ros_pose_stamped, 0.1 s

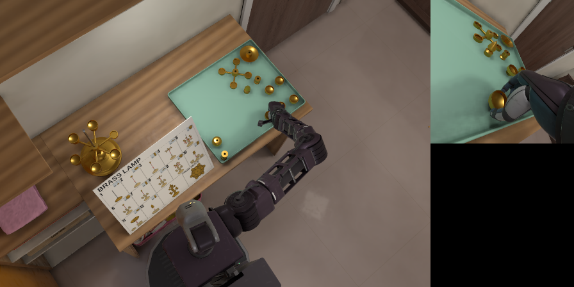R 371 -568 28, 0 1 -100, 83 -55 0, 21, tips 13 15 104, 13 61 105, 5 36 61, -8 34 54, -18 33 49. Base. Camera -15 79 1688, 23 -22 -95, -54 -84 6
pose: {position: {x: 0.3707, y: -0.5676, z: 0.0284}, orientation: {x: -0.881, y: -0.474, z: -0.002, w: 0.003}}
gripper: {position: 0.0213}
thumb: {thumb_x: 0.0126, thumb_y: 0.0147, thumb_z: 0.1044}
index: {index_x: 0.0130, index_y: 0.0608, index_z: 0.1054}
middle: {middle_x: 0.0051, middle_y: 0.0363, middle_z: 0.0613}
ring: {ring_x: -0.0083, ring_y: 0.0341, ring_z: 0.0543}
little: {little_x: -0.0181, little_y: 0.0330, little_z: 0.0487}
base: {forward: 0.0000, left: 0.0000, turn_left: 0.000}

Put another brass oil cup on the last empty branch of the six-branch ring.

pose: {position: {x: 0.3709, y: -0.5676, z: 0.0317}, orientation: {x: -0.881, y: -0.474, z: -0.002, w: 0.002}}
gripper: {position: 0.0056}
thumb: {thumb_x: 0.0133, thumb_y: 0.0323, thumb_z: 0.1006}
index: {index_x: 0.0146, index_y: 0.0450, index_z: 0.1010}
middle: {middle_x: 0.0050, middle_y: 0.0363, middle_z: 0.0585}
ring: {ring_x: -0.0083, ring_y: 0.0340, ring_z: 0.0519}
little: {little_x: -0.0175, little_y: 0.0330, little_z: 0.0477}
